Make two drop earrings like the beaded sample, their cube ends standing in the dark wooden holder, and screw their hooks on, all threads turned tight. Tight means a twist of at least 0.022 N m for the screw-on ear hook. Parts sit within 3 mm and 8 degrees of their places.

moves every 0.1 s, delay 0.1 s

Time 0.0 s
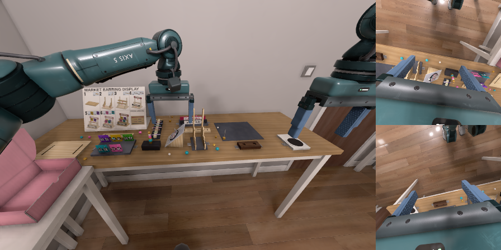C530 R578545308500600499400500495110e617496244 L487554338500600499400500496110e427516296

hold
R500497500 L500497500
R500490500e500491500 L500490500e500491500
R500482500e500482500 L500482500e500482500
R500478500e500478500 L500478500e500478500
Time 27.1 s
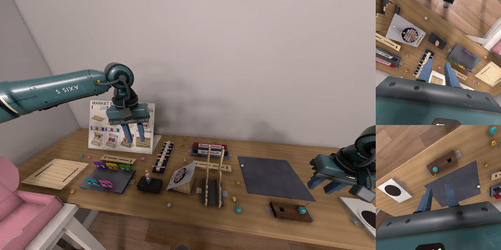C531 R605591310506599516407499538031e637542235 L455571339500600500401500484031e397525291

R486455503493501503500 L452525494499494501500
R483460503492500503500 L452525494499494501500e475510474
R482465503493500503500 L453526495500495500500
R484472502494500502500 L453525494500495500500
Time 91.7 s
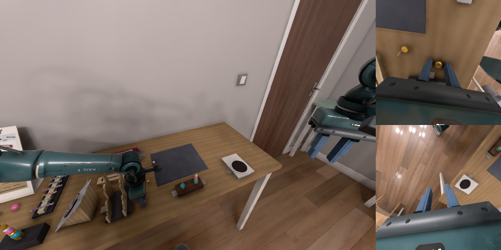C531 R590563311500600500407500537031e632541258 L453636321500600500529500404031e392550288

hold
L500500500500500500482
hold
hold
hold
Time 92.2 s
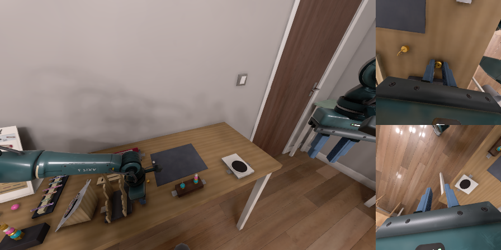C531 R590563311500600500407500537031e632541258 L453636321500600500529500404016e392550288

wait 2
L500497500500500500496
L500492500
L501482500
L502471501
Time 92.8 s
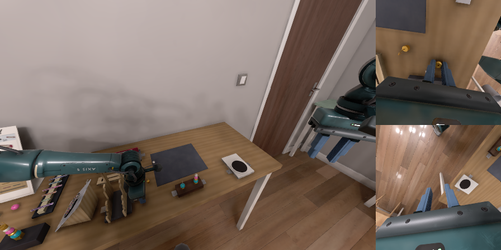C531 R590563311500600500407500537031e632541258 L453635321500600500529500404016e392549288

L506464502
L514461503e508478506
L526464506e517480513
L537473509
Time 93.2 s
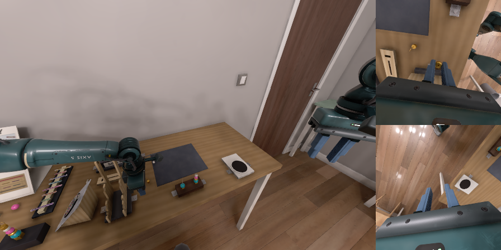C531 R590563311500600500407500537031e632541258 L456620322500600500529500404016e392542288

L544481511
L548487512
L549491511500500500500
L545492511
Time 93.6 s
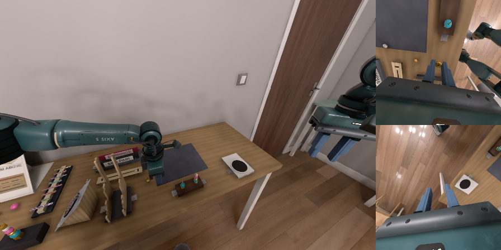C531 R589563311500600500407500537031e631541259 L475610326500600500529500404016e407538298

L538495509
L530499507
L520504505
L510507503
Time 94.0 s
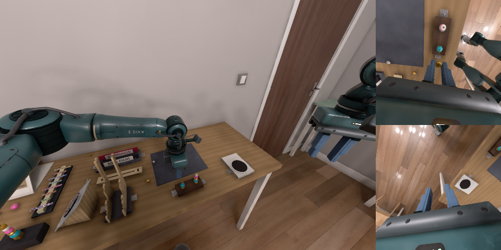C531 R589563311500600500407500537031e631541259 L492608331500600500529500404016e422538304

L503506501
hold
L500501500
hold
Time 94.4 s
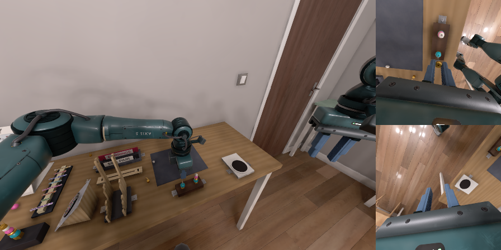C531 R590563311500600500407500537031e631541259 L495610331500600500529500404016e425539305

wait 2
L500502500
L499504500
L499506500
L500506500
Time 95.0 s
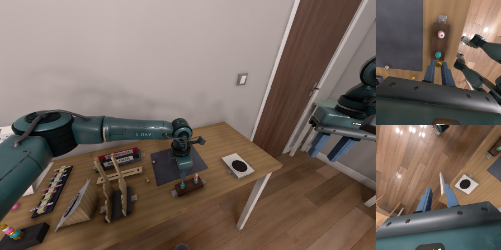C531 R590563311500600500407500537031e631541259 L494611331500600500529500404016e425540305

L500505501
L500505500
L500505500
L500505500
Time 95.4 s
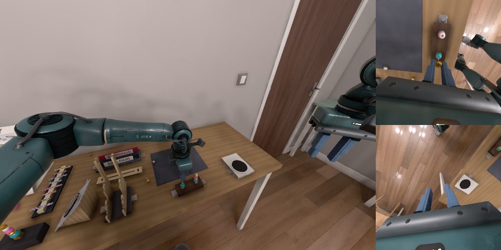C531 R590563311500600500407500537031e631541259 L494613331500600500529500404016e425541305

L500505500
L500505500
L500505500
L500505500
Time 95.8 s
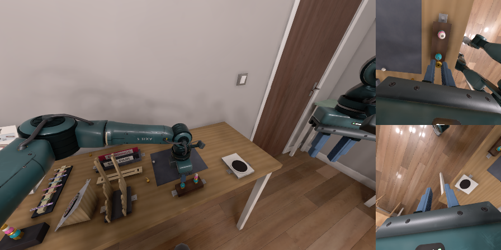C531 R590563311500600500407500537031e631541259 L494615331500600500529500404016e426542305

L500506500
L500506500
L500505500
L500505500
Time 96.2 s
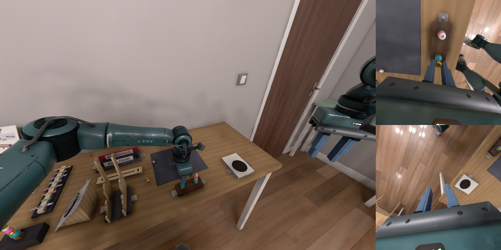C531 R590563311500600500407500537031e631541259 L494618331500600500529500404016e426544305

L500505500
L500505501
L500505501
L500505500
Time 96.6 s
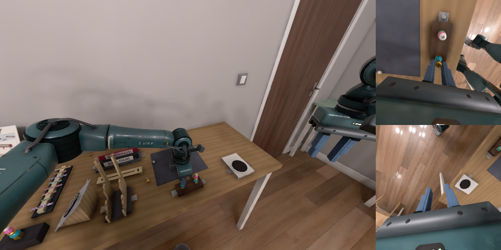C531 R590563311500600500407500537031e631541259 L494620331500600500529500404016e426545305

L500505499
L500505499
L500505500
L500505500
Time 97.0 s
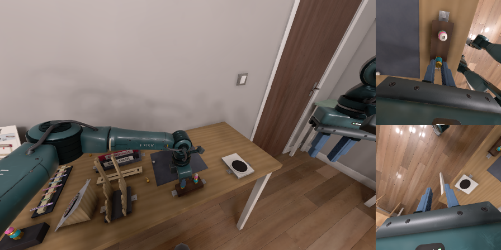C531 R590563311500600500407500537031e631541259 L494622331500600500529500404016e426546305

L500505500
hold
L500501500
hold
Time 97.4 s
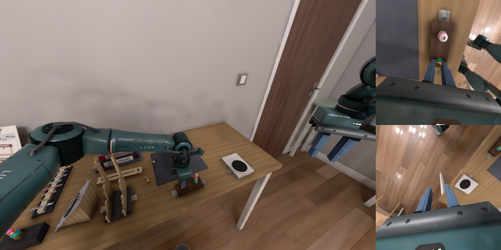C531 R590563311500600500407500537031e631541259 L494624331500600500529500404016e427547305

hold
L500500500500500500512
hold
hold
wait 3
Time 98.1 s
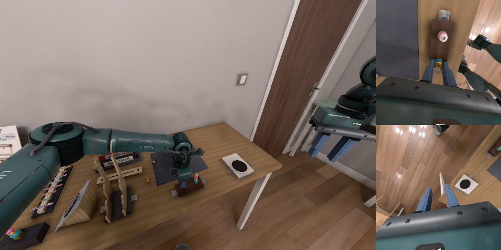C531 R590563311500600500407500537031e631541259 L494624331500600500529500404025e427547305

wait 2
L500498500
L500493500
Re500500500 L500483500e499487500
L499471500
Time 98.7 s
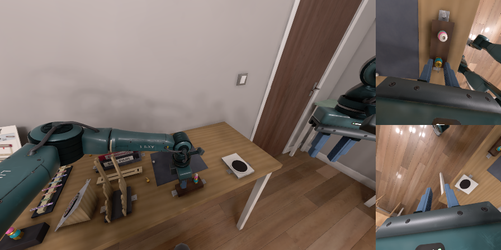C531 R590563311500600500407500537031e631541259 L494623331500600500529500404028e426547305

L495464498
L488463495
L478467491
L467475487
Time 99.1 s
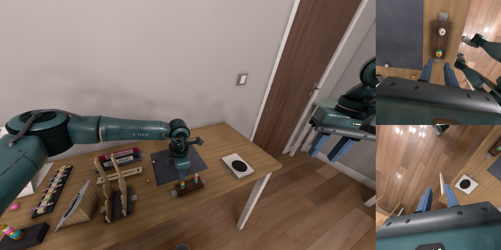C531 R589563311500600500407500537031e631541259 L493611331500600500529500404028e422538304

L459483484
L454488482
L453490482
L453491482
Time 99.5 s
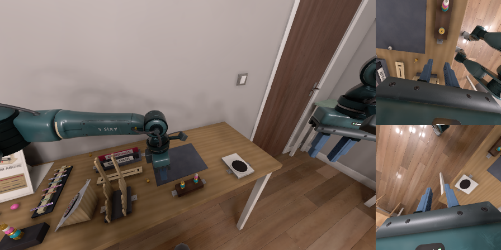C531 R590563311500600500407500537031e631541259 L475600324500600500529500404028e405533296

L452492482e460494467
L452493482e462497464
L452494483
L451495485
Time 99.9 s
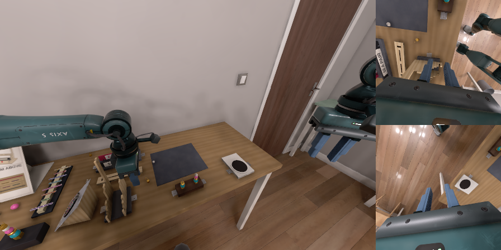C531 R590563311500600500407500537031e631541259 L456597317500600500529500404028e387532281

L451496486
L450498486
L450500488
L450501489
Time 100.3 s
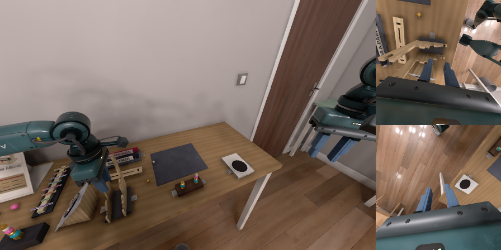C531 R590563311500600500407500537031e631541259 L432594309501600500529500404028e373536261

L450503490
L449505491
L450508493
L450510495
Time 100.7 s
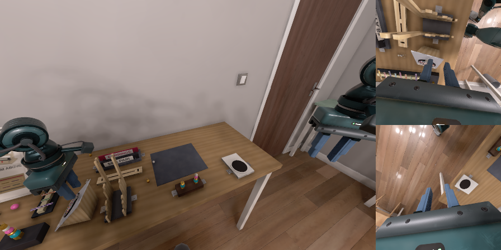C531 R590563311500600500407500537031e631541259 L410596304501600500529500404028e367541242

L450512497
L451514499
L454516500
L457516502
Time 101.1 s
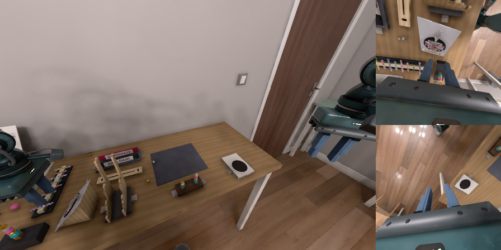C531 R590563311500600500407500537031e631541259 L391600303501600500529500404028e365545230

L464515503
L471514503
L480510503
L487506502
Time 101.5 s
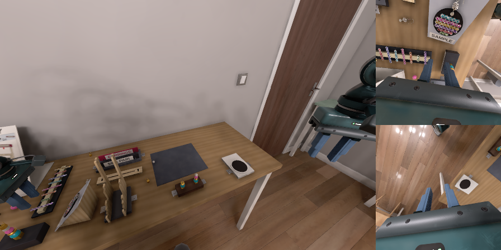C531 R590563311500600500407500537031e632541259 L372608303501600500529500404028e366545228

L494503501
hold
hold
L500500500
hold
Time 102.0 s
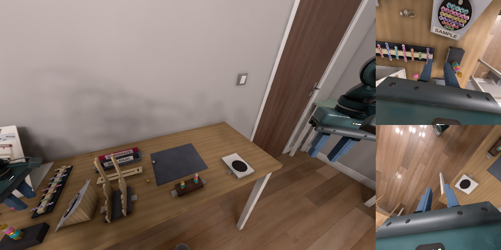C531 R590563311500600500407500537031e631541259 L368609304500600500529500404028e365545229

B501501500
B502505502
B504511506
B507516509
B509521511
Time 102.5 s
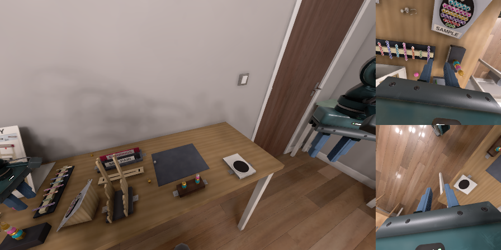C531 R592567313500600500407500538031e632545260 L370613308500600500528500404028e365549233

B510526512
B512530514
B513532516
B514534518
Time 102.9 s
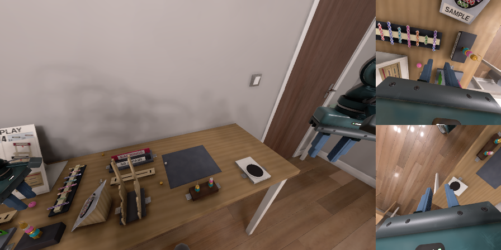C532 R587562311500600500407500538031e628541258 L366609306500600500528500404028e362545231

B514535519
B514536519
B514536518
B513535517
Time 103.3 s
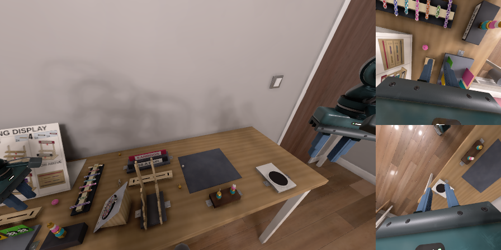C531 R583563312500600500407500536031e625542260 L362610303500600500530500405028e360546228

B513532516
B512529515
B510525513
B508521511
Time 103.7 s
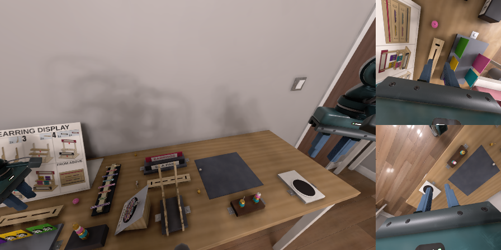C531 R586562313500600500407500538031e628541260 L365609307500600500528500404028e362545232

B506516508
B504511506
B502506503
hold
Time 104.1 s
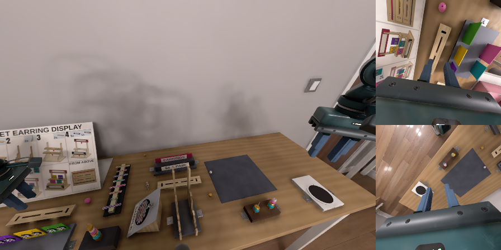C531 R593562311500600500407500537031e634541258 L371609305500600500528500404028e368545230

hold
hold
hold
hold
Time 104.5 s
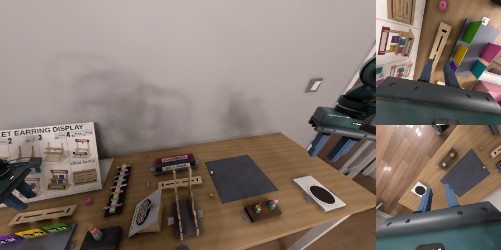C531 R593562311500600500407500538031e634541258 L372609306500600500528500404028e368545231

L495501499
L488502497
L477503495
L466504493
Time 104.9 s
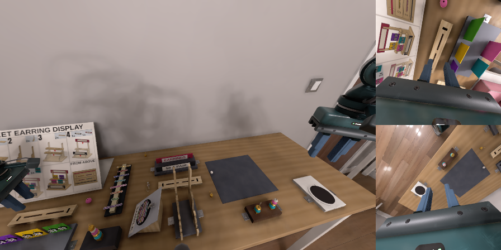C531 R590562310500600500408500538031e631540256 L366609305500600500528500404028e364545230

L457506490
L452508489
L449508489
L451509489
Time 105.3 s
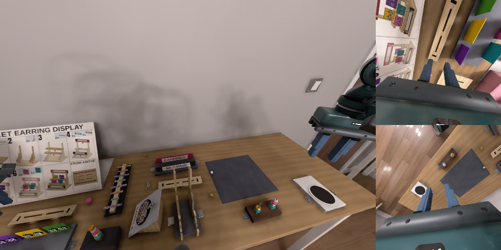C531 R590562310500600500408500538031e631540256 L351611302500600500528500404028e364545228

L458514491
L466520493
L478524495
L488524498
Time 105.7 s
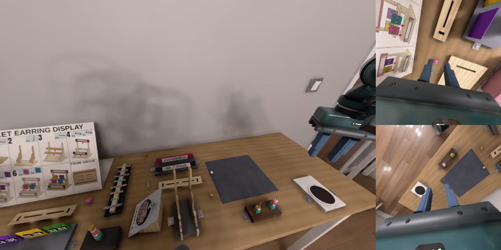C531 R590562310500600500408500538031e631540257 L329618297501600500528500404028e365545233

L495518499
L499511500
L500505500
hold
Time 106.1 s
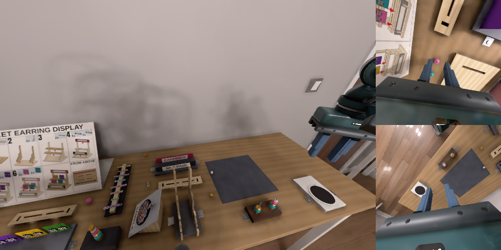C531 R590562310500600500408500538031e631540256 L326625296500600500528500404028e365546236

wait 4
L501500500
hold
hold
hold
